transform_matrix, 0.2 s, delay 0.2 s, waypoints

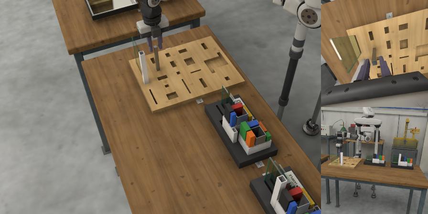R 751 -273 119, 0 0 -100, -99 12 0, 27. Base. Camera 1192 811 1071, -25 -62 -74, -89 45 -8
matrix: -0.123 -0.992 0.000 0.751 -0.992 0.123 0.001 -0.273 -0.001 0.001 -1.000 0.119; gripper: 0.027
base: 0.000 0.000 0.000

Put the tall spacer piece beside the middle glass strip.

matrix: -0.123 -0.992 0.000 0.750 -0.992 0.123 0.000 -0.273 0.000 0.000 -1.000 0.119; gripper: 0.000
